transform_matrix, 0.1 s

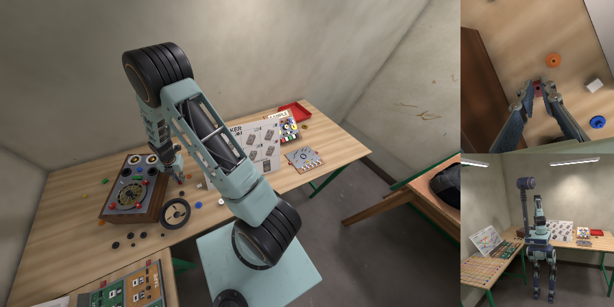R 450 188 830, 0 0 -100, -38 -93 0, 16. Base. Head -24 52. Camera -11 104 1549, 56 -25 -79, -41 -91 0
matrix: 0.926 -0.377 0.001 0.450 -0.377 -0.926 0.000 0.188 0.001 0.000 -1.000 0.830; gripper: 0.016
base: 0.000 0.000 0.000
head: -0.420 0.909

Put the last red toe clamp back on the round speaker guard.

matrix: 0.926 -0.376 0.001 0.450 -0.376 -0.926 0.000 0.188 0.001 0.000 -1.000 0.842; gripper: 0.011
head: -0.419 0.908
